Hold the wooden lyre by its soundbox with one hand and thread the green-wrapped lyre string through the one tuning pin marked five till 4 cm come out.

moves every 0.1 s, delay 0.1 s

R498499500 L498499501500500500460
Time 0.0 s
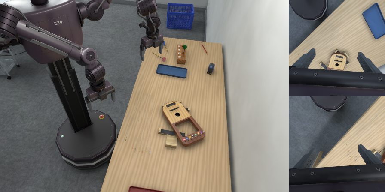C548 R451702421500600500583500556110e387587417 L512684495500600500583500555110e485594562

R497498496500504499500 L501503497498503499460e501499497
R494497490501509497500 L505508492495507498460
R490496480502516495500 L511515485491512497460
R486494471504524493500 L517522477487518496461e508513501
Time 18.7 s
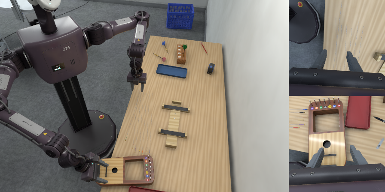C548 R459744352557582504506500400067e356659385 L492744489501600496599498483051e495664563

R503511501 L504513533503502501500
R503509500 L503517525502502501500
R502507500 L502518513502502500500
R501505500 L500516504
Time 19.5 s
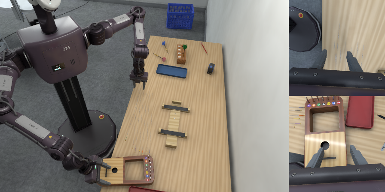C548 R461749352557582504506500400067e359663385 L494753500500600500598500480051e490663570

R499499501
hold
hold
L498498500
hold
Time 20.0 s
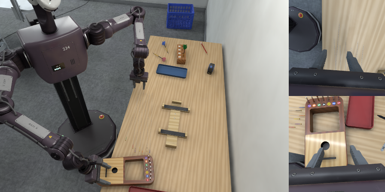C548 R461749352557582504506500400067e359663385 L494753500500600500598500480051e490663570

hold
R501504500 L499504500500500500461
R505509501 L500508500
R507513501 L500511500
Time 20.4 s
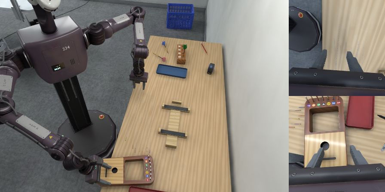C548 R462751352557582504506500400067e361665386 L494755500500600500598500480051e490663569

R508514501 L500513500
R508513501 L499514500500499500500
R507511501 L500512500
R504508501 L499508500
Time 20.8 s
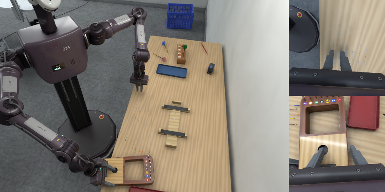C548 R466757352557582504506500400067e366669388 L495761499500600500598500481012e492663567

R501505501499501500500 L499504500
R500501500 L499501500
hold
hold
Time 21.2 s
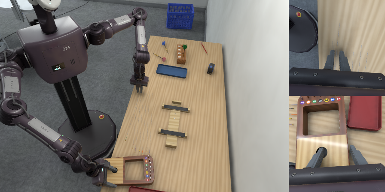C548 R467759352557582503505500400067e367670388 L495762499500600500598500481012e492663567

L499500501
L498501502
L498503503
L499503502
L499504502
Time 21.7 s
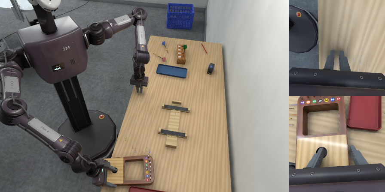C548 R467759352557582503505500400067e367670388 L494763500500600500598500481012e492663567

L499506502
L499507502
L499509502
L499510502
L499512502
L498513503
L498515503
L498515504
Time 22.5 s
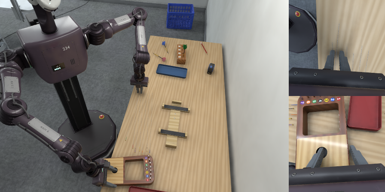C548 R467759352557582503505500400067e367670388 L495764499501600500598499481012e492663567

L498516503
L497516504
hold
L499499500500500500500
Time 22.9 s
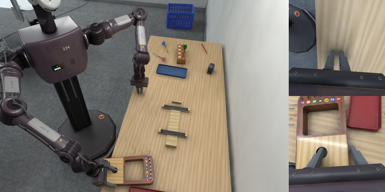C548 R467759352557582503505500400067e367670388 L495764499501600499598499480012e492663567

hold
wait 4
R499499501500500500488 L499500500500500500530
hold
hold
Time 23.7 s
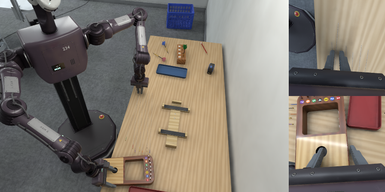C548 R467759352557582503505500400064e367670388 L495764499501600499598499480012e493664566

R499499501
hold
L497501502
R499500501
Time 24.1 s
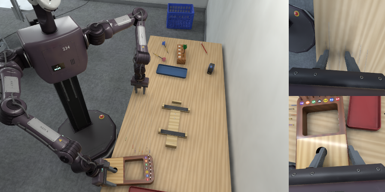C548 R467758352557582503505500400059e367670388 L496764498501600499598499480042e493663566

L497500502
L497496502
L497493502
L497494502
hold
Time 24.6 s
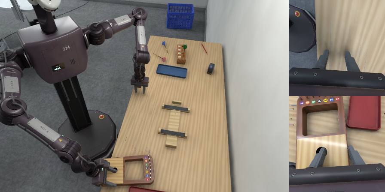C548 R467758352557582503505500400059e367670388 L495763499501600499598499480042e492663567

hold
L499499501
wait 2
L499499504500500500470
L499498508
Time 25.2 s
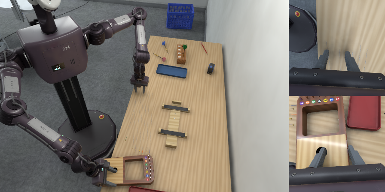C548 R467758352557582503505500400059e367670388 L495762500501600499598499480042e492663568

L498499512
L499499513
L499500512
L499501509
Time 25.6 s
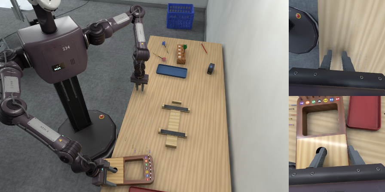C548 R467758352557582503505500400059e367670388 L495762505501600499598499480012e488661572

L499502505
L499503502
L499504500
L499504500
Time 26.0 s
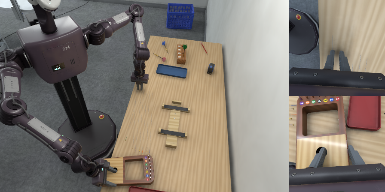C548 R467758352557582503505500400059e367670388 L495764506501600499598499480012e488661572

L500502502
L502500506
L505500510
L508500514
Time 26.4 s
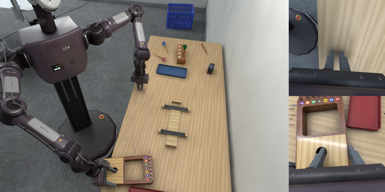C548 R467758352557582503505500400059e367670388 L496764508501600499598499480012e486660573

L509500515
L507500514
L504497509
L500494503
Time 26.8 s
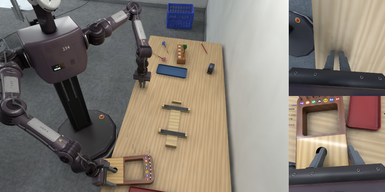C548 R467758352557582503505500400059e367670388 L499764513500600499598499480012e483658577

L495493495
R499501501500500500507 L491495490
L489498488
L490500489
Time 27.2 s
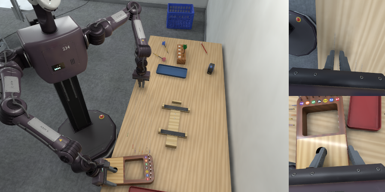C548 R467758352557582503505500400058e367670388 L497762510501600499598499480012e484659575

L493501494
hold
L498499500
hold
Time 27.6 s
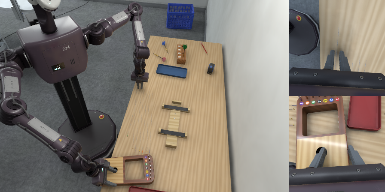C548 R467758352557582503505500400058e367670388 L495762508501600499598499480012e486659574

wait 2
L499500499
L499502497
L499503496
L499503497
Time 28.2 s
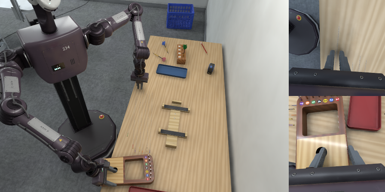C548 R467758352557582503505500400058e367670388 L495763507501600499598499480012e487660573

L499503499
L499503500
L499503501
L499504501
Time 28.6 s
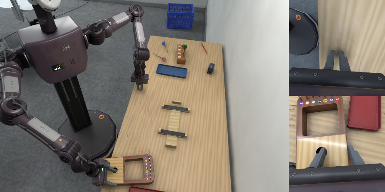C548 R467758352557582503505500400058e367670388 L495764507501600499598499480012e487660572

R499499500 L499499500
hold
hold
hold
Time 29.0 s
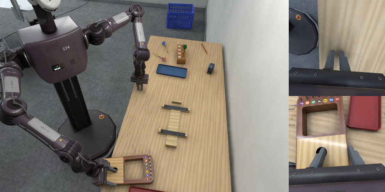C548 R467758352557582503505500400058e367670388 L495764506501600499598499480012e488660572

hold
hold
L499500501
L499501501
hold
hold
L499501501500500500497
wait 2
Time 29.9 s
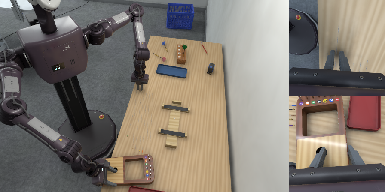C548 R467758352557582503505500400057e367670388 L495764507501600499598499480012e487660572

hold
hold
R499500501 L501501501500500499500
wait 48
L500500501
hold
L500500500500500499497
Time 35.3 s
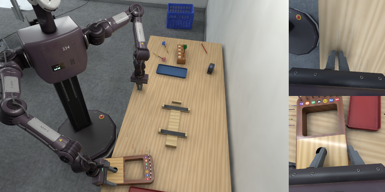C548 R467758352557582503505500400057e367670388 L495764507501600499598499480009e487660572

hold
hold
hold
hold
hold
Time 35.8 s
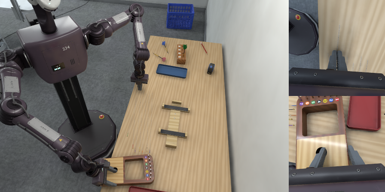C548 R467758352557582503505500400057e367670388 L495764507501600499598499480002e487660572

L499495501
L499490501
L499483500
L499479500
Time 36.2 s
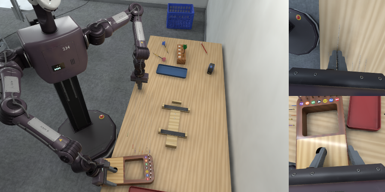C548 R467758352557582503505500400057e367670388 L495760507501600499598499480002e486659574

L499482500
L499487500
L499493501
hold
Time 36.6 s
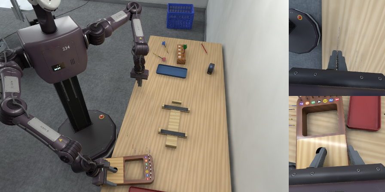C548 R467758352557582503505500400057e367670388 L495755507501600499598499480002e484659575

hold
hold
hold
hold
L498491494500504500500
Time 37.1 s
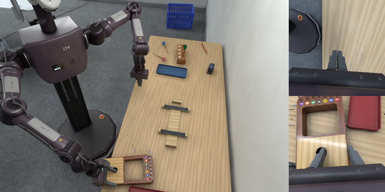C548 R467758352557582503505500400057e367670388 L495755507501600499598499480002e484659575

L498483485499509501500
L497480472498515501500
L496481461497520501500
L496485457496522501500
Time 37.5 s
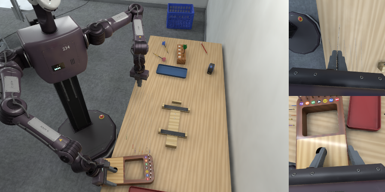C548 R467758352557582503505500400057e367670388 L494747495499600496592499460002e490661569

L496490456496522501500
L496495452496523501500
L496498448496524500500
L495499449496524500500
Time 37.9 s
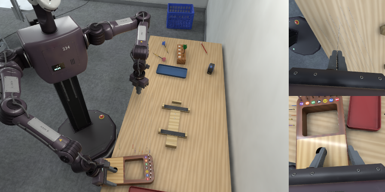C548 R467758352557582503505500400057e367670388 L493745474496600491572497431002e501666552

L495498451495523500500e517506455
L496498450494523499500
L496498447494524499500
L495499447494524499500e508498452
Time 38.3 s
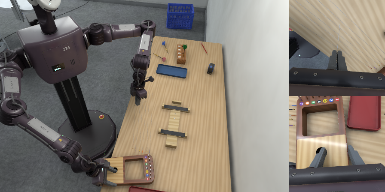C548 R467758352557582503505500400057e367670388 L492744452492599486543491410002e507668533

L496499447494524498500e505490452
L497498449494523498500e502490454
L496498452494523498500e499497457
L496498450493523498500e496501457
